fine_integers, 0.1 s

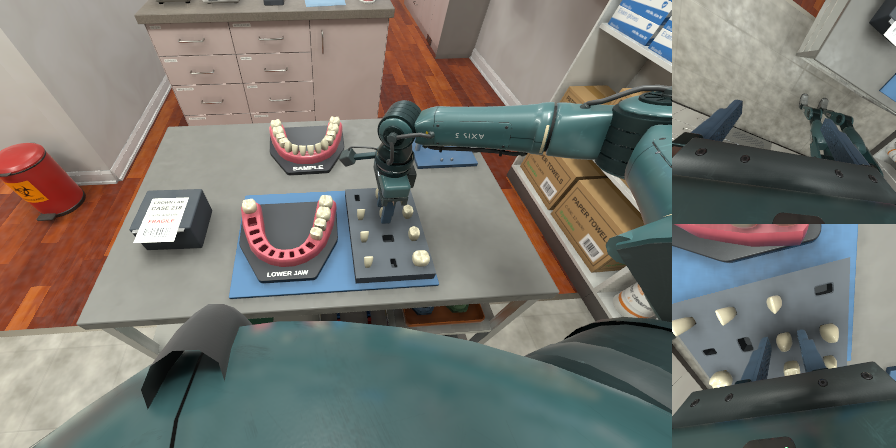R 470 -269 912, -1 1 -100, 96 -27 -1, 37. L 366 443 1153, 0 0 -100, 0 -100 0, 110. Base. Head -20 52. Camera 100 -25 1409, 58 -21 -79, -34 -94 0
47044,-26918,91170,-24953,-18954,21,3746,36567,44294,115314,-31413,-23,-13,11000,0,0,0,-3443,9030

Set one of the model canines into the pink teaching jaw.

47066,-26940,90711,-24961,-18963,4,3746,36561,44294,115316,-31414,-24,-15,11000,-2,-11,0,-3433,9028
